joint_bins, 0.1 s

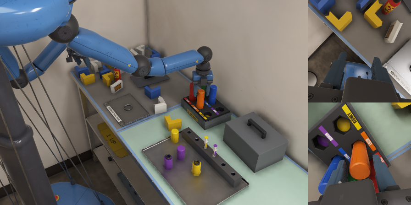R joints 43 44 49 1 -92 111, 521 -619 146, 1 0 -100, -45 89 0, 50. L joints -32 6 119 -11 -107 27, 457 26 213, 34 0 -94, 0 -100 0, 50. Torso joints 825. Base. Camera -739 -946 1104, 71 33 -62, 40 -91 -3

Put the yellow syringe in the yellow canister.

128 128 135 128 121 124 136 128 128 128 128 128 128 134 128 128 128 128
